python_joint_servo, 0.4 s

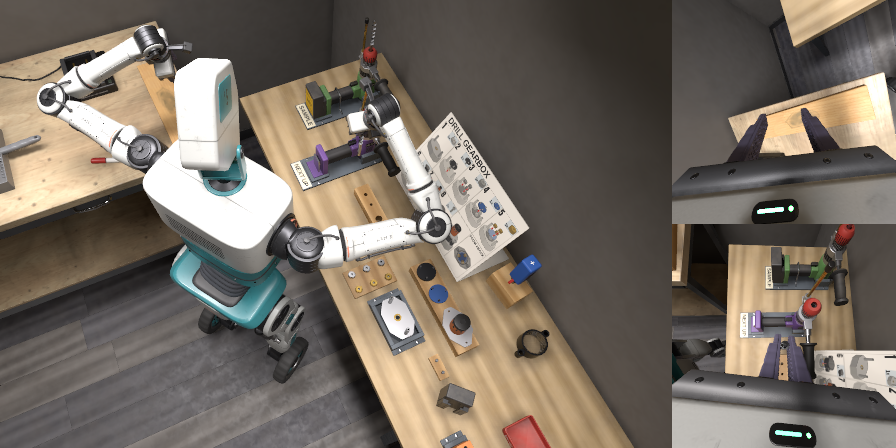R joints 88 48 -53 111 -86 98 17, 462 -154 300, 29 32 -90, 74 -68 0, 12. L joints 107 94 -80 129 -98 102 -15, 371 461 249, 36 25 -90, -63 -64 -43, 62. Torso joints 397. Base. Camera -346 -517 1506, 39 20 -90, 53 -85 4
right.servo_j([1.536, 0.831, -0.931, 1.942, -1.493, 1.718, 0.290])
right.gripper.move(0.012)
left.servo_j([1.873, 1.638, -1.394, 2.245, -1.717, 1.781, -0.263])
left.gripper.move(0.062)
torso.move(0.397)
base.move(0.000, 0.000, 0.000)

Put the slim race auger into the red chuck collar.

right.servo_j([1.700, 0.568, -0.966, 1.522, -1.520, 1.795, 0.071])
right.gripper.move(0.000)
left.servo_j([1.874, 1.638, -1.394, 2.245, -1.716, 1.782, -0.263])
